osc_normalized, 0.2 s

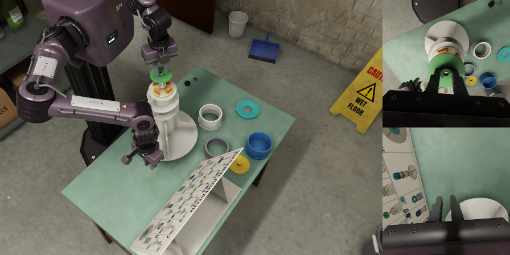R 468 -318 872, 0 0 -100, -99 17 0, 15. L 390 -91 1115, -1 0 -100, 57 82 0, 23. Base. Camera 856 -755 1915, -26 52 -82, 88 48 2

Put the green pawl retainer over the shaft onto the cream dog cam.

[0.000, 0.000, 0.000, 0.000, 0.000, 0.000, 0.72, 0.005, 0.003, -0.042, 0.009, -0.009, -0.002, 0.73, 0.000, 0.000, 0.000]
